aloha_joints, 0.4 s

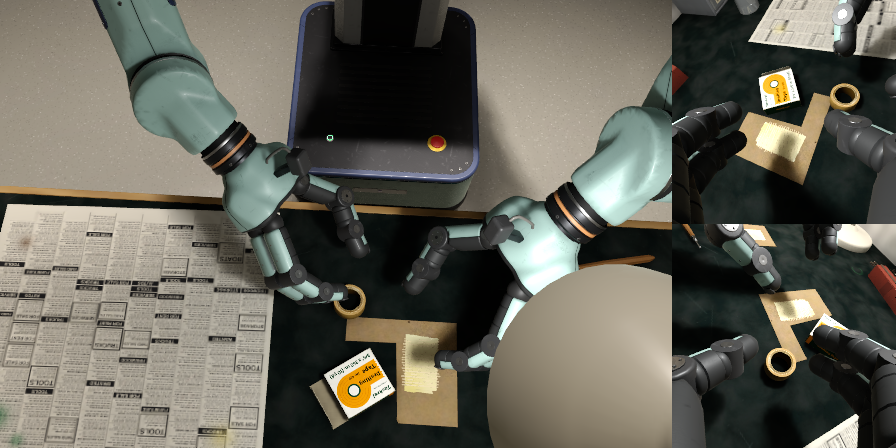R joints 13 44 14 97 53 26 -52, 749 -77 86, 47 67 -57, 88 -42 22, 49, tips 0 -36 176, 15 36 178, -15 36 178. L joints 17 55 34 78 -22 31 18, 810 37 103, 41 -62 -67, -89 -43 -16, 76, tips 0 50 177, 15 -48 178, -15 -48 178. Torso joints 496. Camera 1004 -66 816, -39 -3 -92, -6 100 0
[0.291, 0.964, 0.600, 1.361, -0.384, 0.534, 0.322, 0.50, 0.000, 0.050, 0.177, 0.015, -0.048, 0.178, -0.015, -0.048, 0.178, 0.230, 0.775, 0.237, 1.692, 0.933, 0.450, -0.908, 0.32, 0.000, -0.036, 0.176, 0.015, 0.036, 0.178, -0.015, 0.036, 0.178, 0.496]

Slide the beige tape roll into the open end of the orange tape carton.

[0.291, 0.964, 0.599, 1.361, -0.384, 0.534, 0.322, 0.50, 0.000, 0.050, 0.177, 0.015, -0.049, 0.178, -0.015, -0.049, 0.178, 0.259, 0.881, 0.268, 1.630, 0.956, 0.413, -0.962, 0.33, 0.000, -0.037, 0.176, 0.015, 0.036, 0.179, -0.015, 0.036, 0.179, 0.496]
